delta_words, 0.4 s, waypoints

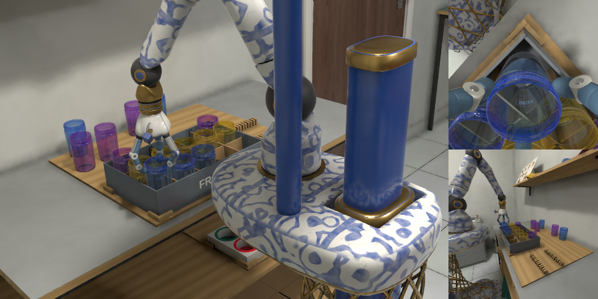R -209 665 1319, 1 100 -1, -86 1 52, 61, tips 0 -38 146, 34 19 146, -33 19 146. Base. Camera 803, -2 43 90, 100 5 0

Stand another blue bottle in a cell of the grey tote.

R down 23 near 1 tipaway 0 open 2t500499500i501500500m498501500 B500500500
